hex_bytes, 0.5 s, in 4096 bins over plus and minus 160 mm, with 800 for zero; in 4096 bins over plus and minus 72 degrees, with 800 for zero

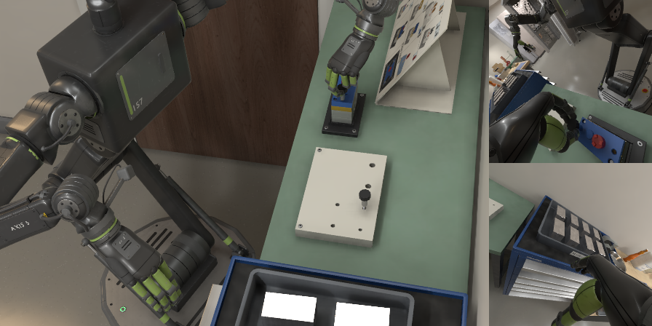R -279 1098 706, 0 100 0, 82 0 -57, 96, tips 15 -12 123, 21 106 124, 4 106 125, -13 107 122, -28 104 102. L 123 1169 1270, 0 100 -1, 75 0 66, 16, tips 16 -32 124, 23 -63 125, 5 -63 125, -10 -43 56, -22 -42 51. Base. Camera 1302, -7 74 66, 100 10 0

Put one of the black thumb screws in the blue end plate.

7FF8098048008008000008008008008008008008008008008008008008008008007E37ED8117FD80BEB3FBE7FA8208148077F08077FF7EC806800800800800800800800800800
